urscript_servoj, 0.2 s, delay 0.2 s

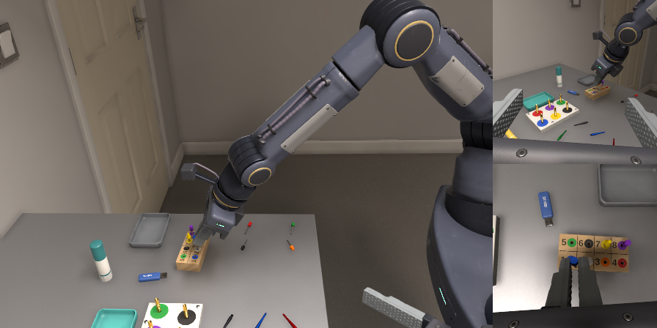R joints -39 63 -29 81 -15 20 26, 632 -12 80, 51 0 -86, 16 -98 10, 7. L joints 59 16 0 140 83 77 1, 358 270 229, 83 -55 -7, -56 -82 -12, 110. Torso joints 521. Camera 400 592 647, 18 -83 -53, -98 -18 -4
servoj([-0.6851, 1.0980, -0.5121, 1.4191, -0.2571, 0.3419, 0.4541]) # right
rq_move(239) # right
servoj([1.0364, 0.2726, -0.0028, 2.4461, 1.4563, 1.3393, 0.0158]) # left
rq_move(0) # left
set_torso([0.521])

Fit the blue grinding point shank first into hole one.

servoj([-0.7585, 1.1632, -0.6236, 1.4933, -0.1916, 0.1230, 0.6199]) # right
rq_move(255) # right
